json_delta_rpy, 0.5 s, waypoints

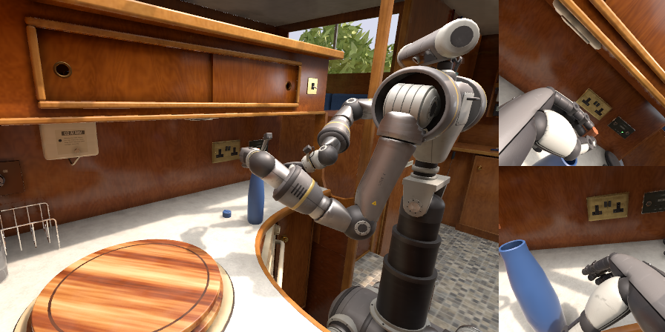R 447 236 1035, 20 72 -67, 97 -26 0, 81, tips 13 -10 103, 18 89 104, 3 90 105, -11 90 102, -24 88 86. L 472 328 1151, 37 -92 -10, -93 -37 2, 6, tips 13 -29 104, 20 -47 106, 6 -48 105, -9 -36 47, -18 -35 42. Camera -211 991 1345, 71 -66 -25, -67 -74 4

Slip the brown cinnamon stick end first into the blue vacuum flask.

{"right": {"position": {"x": 0.0, "y": 0.1, "z": 0.3}, "thumb": {"thumb_x": 0.0, "thumb_y": 0.1, "thumb_z": 0.0}}, "left": {"position": {"x": 3.5, "y": -5.6, "z": -26.5}, "grip": 0.00, "thumb": {"thumb_x": 2.2, "thumb_y": -14.0, "thumb_z": -4.9}, "index": {"index_x": -1.9, "index_y": 8.2, "index_z": -3.0}, "middle": {"middle_x": -0.2, "middle_y": 5.6, "middle_z": -2.4}, "ring": {"ring_x": -0.2, "ring_y": -0.2, "ring_z": -0.3}, "little": {"little_x": 0.3, "little_y": 0.0, "little_z": 0.0}}}
